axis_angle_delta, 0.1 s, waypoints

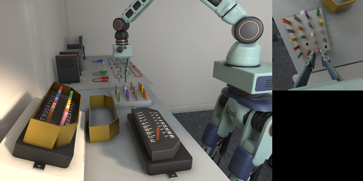R 510 -298 94, 0 1 -100, 100 -2 0, 20. Base. Camera 675 810 394, -20 -93 -31, -98 21 -1

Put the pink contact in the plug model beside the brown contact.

position: 0.0 0.1 -2.1; rotation: -0.95 0.24 0.21 0.2
base: -0.1 0.0 0.0
